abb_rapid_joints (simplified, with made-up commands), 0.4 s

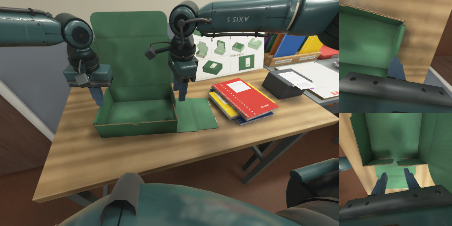R joints 112 35 -107 99 -72 83 -33, 464 -142 104, 1 2 -100, 100 4 1, 46. L joints 115 23 -118 86 112 -78 46, 504 117 87, 1 7 -100, 16 98 7, 0. Torso joints 268. Base. Head -14 46. Camera 106 -20 397, 67 -17 -72, -24 -97 0
T_ROB_R: MoveAbsJ [112.4,35.4,-107.3,98.6,-72.4,82.8,-32.7], v10, fine, tool0;
T_ROB_R: g_MoveTo 46.3;
T_ROB_L: MoveAbsJ [115.5,22.6,-118.0,86.4,112.4,-78.2,46.2], v10, fine, tool0;
T_ROB_L: g_MoveTo 0.0;
Set_torso [267.9];
Set_base [0.0,0.0,0.0];
Set_head [-14.0,46.2];

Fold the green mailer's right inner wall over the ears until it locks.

T_ROB_R: MoveAbsJ [111.6,40.8,-105.9,100.4,-73.7,84.5,-52.9], v80, fine, tool0;
T_ROB_R: g_MoveTo 32.2;
T_ROB_L: MoveAbsJ [113.0,22.6,-118.5,86.4,110.6,-76.4,46.6], v30, fine, tool0;
Set_torso [266.5];
Set_base [-0.1,0.0,0.0];
Set_head [-13.9,46.0];
